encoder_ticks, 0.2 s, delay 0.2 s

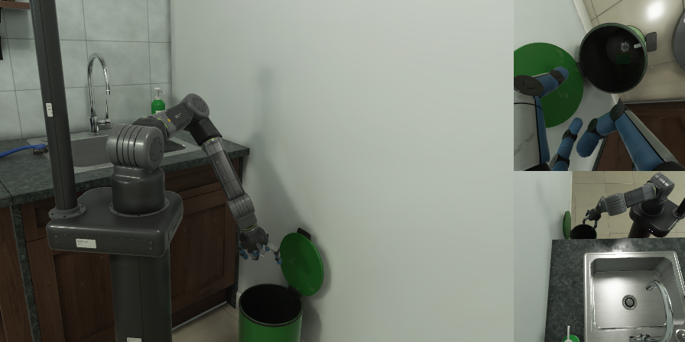R joints 10 78 -43 124 -38 -49 -47, 243 -354 557, 27 -31 -91, 41 89 -18, 117, tips 0 -67 146, -21 0 94, 0 66 146, -51 0 147. Camera -989 -356 1320, 94 3 -33, 5 -100 5
2161,2941,1558,3461,1616,1488,1515,117,0,-67,146,-21,0,94,0,66,146,-51,0,147

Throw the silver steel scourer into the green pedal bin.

2154,2920,1549,3485,1604,1484,1514,117,0,-67,146,-20,0,95,0,66,146,-50,0,146
